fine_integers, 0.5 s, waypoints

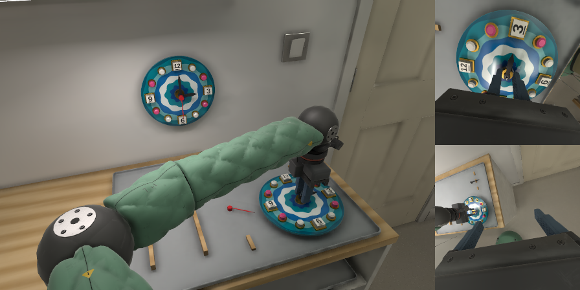R 596 -506 351, 36 10 -93, -17 -97 -17, 110. L 705 -197 54, 0 1 -100, -97 23 1, 23. Camera 329 244 583, 73 -38 -57, -47 -88 -2
59602,-50650,35097,-29388,2990,-5402,11000,70480,-19662,5362,-19516,24580,138,2280

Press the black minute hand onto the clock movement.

59578,-50636,35104,-29383,2980,-5403,11000,72206,-20188,10646,-17228,26307,93,2280
